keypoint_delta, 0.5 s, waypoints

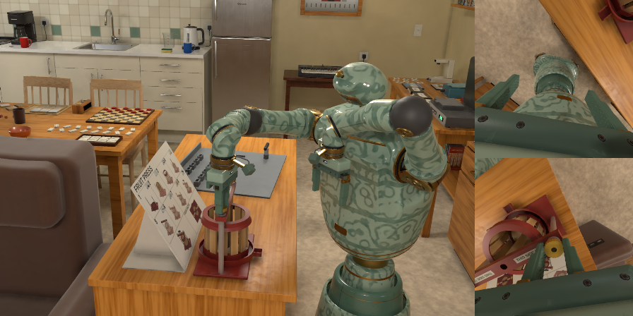R -33 609 1250, -2 100 -1, -36 -1 -93, 29. L 280 605 1340, 0 100 0, -50 0 86, 110. Base. Camera 832, 1 35 94, 100 -2 0

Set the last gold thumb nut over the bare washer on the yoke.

R500501499499499469502500535 L500500500 B500500500
